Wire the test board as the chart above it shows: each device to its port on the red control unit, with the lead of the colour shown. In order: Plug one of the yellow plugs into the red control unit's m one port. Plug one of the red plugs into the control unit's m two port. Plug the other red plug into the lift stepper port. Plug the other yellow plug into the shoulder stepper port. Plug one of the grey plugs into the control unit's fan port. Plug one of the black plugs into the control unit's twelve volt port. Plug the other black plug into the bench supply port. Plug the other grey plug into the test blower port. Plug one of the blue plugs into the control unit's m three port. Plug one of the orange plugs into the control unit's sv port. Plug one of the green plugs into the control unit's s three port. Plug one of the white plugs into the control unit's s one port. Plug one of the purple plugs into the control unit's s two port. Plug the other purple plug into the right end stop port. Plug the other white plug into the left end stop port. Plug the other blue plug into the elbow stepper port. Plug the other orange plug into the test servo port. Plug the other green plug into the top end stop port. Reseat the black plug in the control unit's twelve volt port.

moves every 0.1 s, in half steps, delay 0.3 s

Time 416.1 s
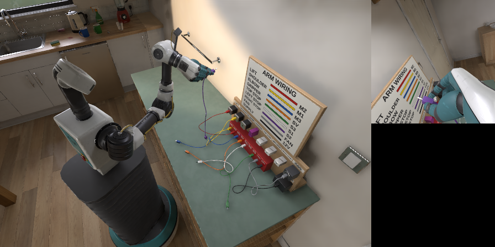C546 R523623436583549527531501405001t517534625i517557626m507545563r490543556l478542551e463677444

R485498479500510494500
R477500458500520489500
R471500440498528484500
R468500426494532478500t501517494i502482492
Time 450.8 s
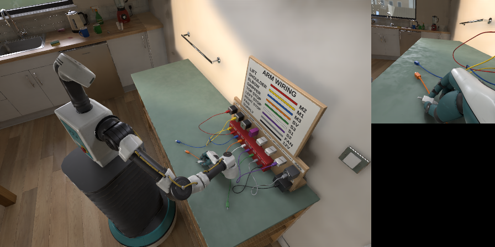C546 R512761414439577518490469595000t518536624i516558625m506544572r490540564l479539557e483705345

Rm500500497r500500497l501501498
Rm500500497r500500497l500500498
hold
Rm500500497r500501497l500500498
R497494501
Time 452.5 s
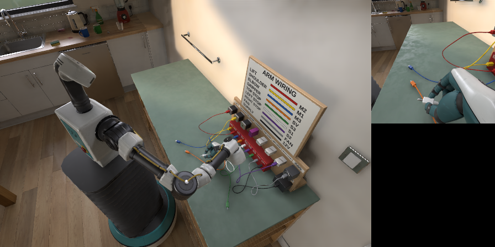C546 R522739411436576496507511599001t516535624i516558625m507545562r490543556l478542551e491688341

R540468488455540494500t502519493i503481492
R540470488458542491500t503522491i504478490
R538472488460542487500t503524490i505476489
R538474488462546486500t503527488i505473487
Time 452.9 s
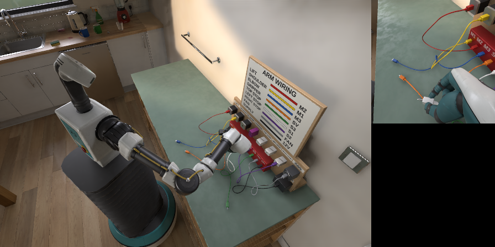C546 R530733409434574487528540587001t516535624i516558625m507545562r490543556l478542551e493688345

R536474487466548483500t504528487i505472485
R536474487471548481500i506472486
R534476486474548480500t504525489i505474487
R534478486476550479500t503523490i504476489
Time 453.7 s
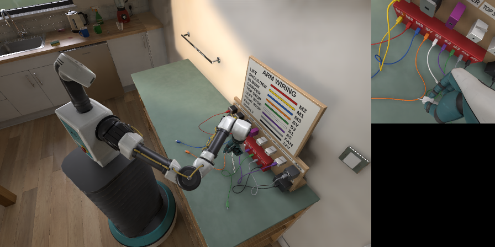C546 R547724403443582494579557524001t517536624i517558625m507545563r490543556l478542551e494689349

R530484486491552470500t505520492i501477490
R529486488494550467500t505516494i502482493
R529488488497550466500t503511496i501487495
R527490488500548465500t502513496i501485494
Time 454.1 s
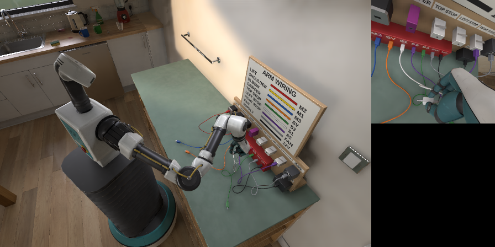C546 R555721400460592504591540486000t516536623i516558625m507545562r490543556l478542551e494690348

R526490489502548464500
R526492489505548463500t499512496i502487495
R526494489507546462500t500514495i502486494
R524496489508544460500t500517494i502483493
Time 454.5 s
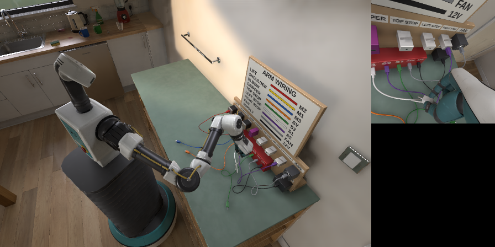C546 R562719398486598511587518454001t519535624i516558625m507545562r490543556l478542551e492693348

R524498489509544458500t500512496i502487495
R524500490512542457500t500515495i503484494
R525502493513540458500t500518493i503481492
R528508495514536461500t500521492i504478491
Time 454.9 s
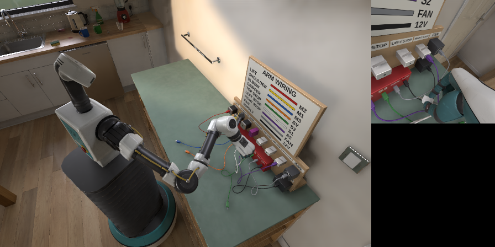C546 R569719395518597516569499428001t519536624i516558625m507545563r490543556l478542551e489701351

R531512498513532464500t501524490i505476489
R535516504509524473500t501526488i505473487
R535516510505514483500t501527487i506472486
R526512511502506490500
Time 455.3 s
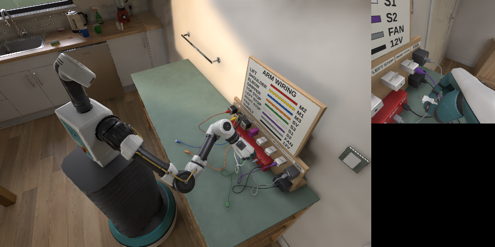C546 R576720394549586515545490411001t519536624i516558625m507545563r490543556l478542551e485711359

R516506509
Rt500523490i505474488
R499496502t499515494i504482492
Rt498510497i502487495
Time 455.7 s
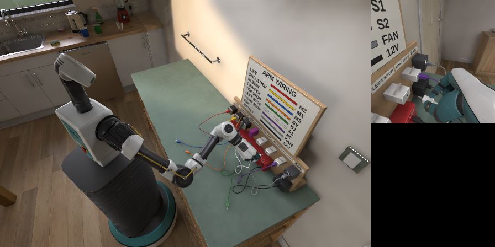C546 R583723395560579512535488407000t519537623i516558625m507545563r490543556l478542551e485716368

hold
hold
Rt501513496
hold
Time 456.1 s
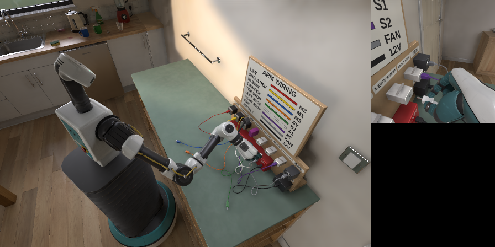C546 R584724396560579512535488407001t517535624i516558625m507545562r490543556l478542551e485716368

R506496502504504502500
R513498505507506503500
R516498509509506504500
R514496508506506502500
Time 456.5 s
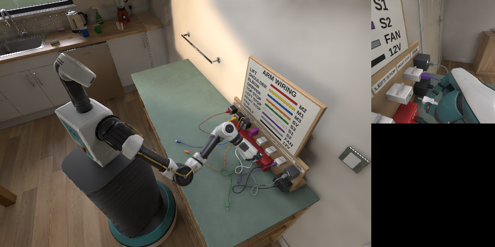C546 R585724396560579513535489407001t517535624i516558625m507545562r490543556l478542551e485716369

R510494507504504502500
R507496505
R506496502
R504496502
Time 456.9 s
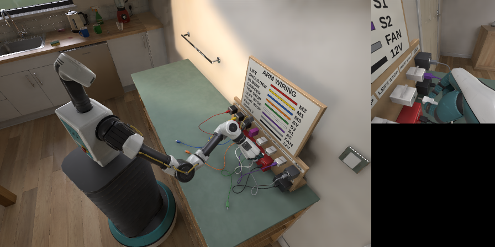C546 R588724397558580514531494405001t517535624i516558625m507545562r490543556l478542551e487714375

Rt501514495i502486495
Rt502517493i503483493
Rt503520492i504480492
Rt503523491i505477490
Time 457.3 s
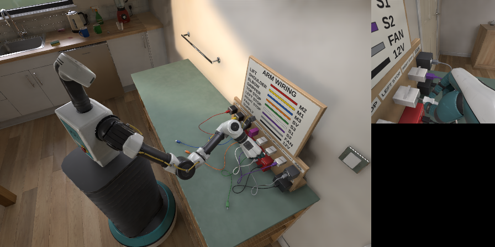C546 R589724397558580514531494405001t517535624i516558625m507545562r490543556l478542551e487714376

Rt503525489i504474487
Rt503527487i503471485
R497496503t504527487
R491496501
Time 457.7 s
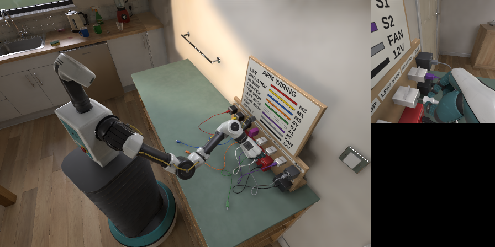C546 R589724397558580514531494405000t517536623i516558625m507545562r490543556l478542551e487714376

R490496498501500498500
R488496497499500497500t502524490i504474488
Rt501516494i502482493
Rt500511496i501487495
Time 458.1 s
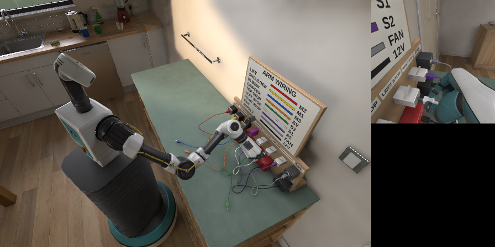C546 R588724397559580514531494405000t518537623i517558625m507545562r490543556l478542551e487714375

R496496498
Rt501511496
R496496498
hold
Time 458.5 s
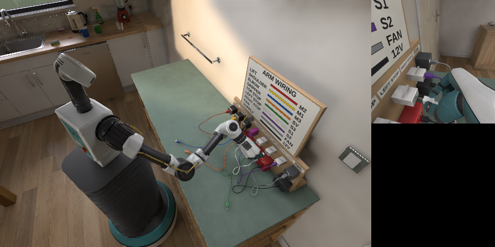C546 R588724397559579514531493405001t517536623i516558625m507545562r490543556l478542551e487715374

hold
hold
hold
hold
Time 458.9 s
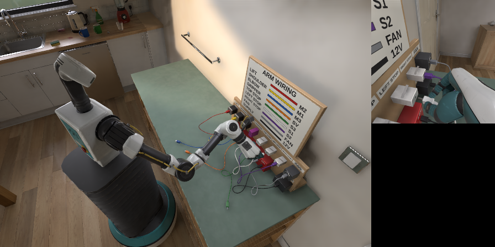C546 R587724397559579514531493405001t518536623i516558625m507545562r490543556l478542551e486715374

hold
R496496498504496500500
R497494497506492500500
R501494498504492500500
R504494502502494501500
R505496504502496501500
R507494505
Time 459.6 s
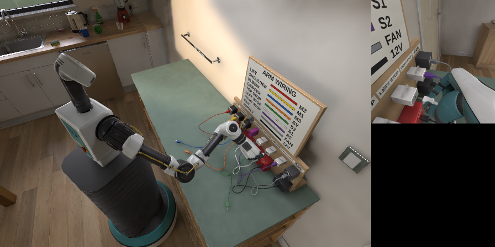C546 R588724397559579518535496406001t518536623i516558625m507545562r490543556l478542551e487714370

R505496504t500513496
R501496503
hold
hold
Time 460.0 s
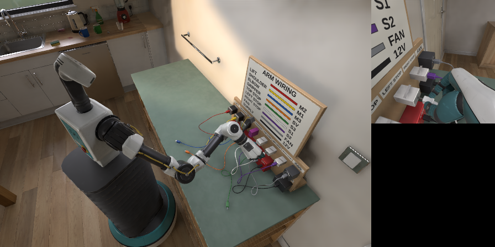C546 R589723398558579520536497407001t518535623i516558625m507545562r490543556l478542551e487713372

hold
hold
R499496502
hold
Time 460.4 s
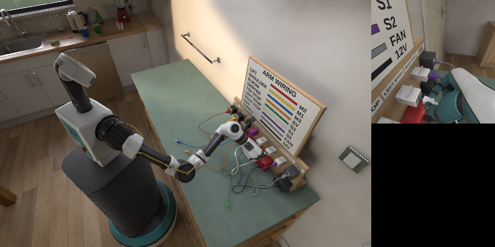C546 R589723398558579520536497407001t517536624i516558625m507545562r490543556l478542551e487713372

hold
hold
R503496503
R508496508
R511496509t501516494i503483493
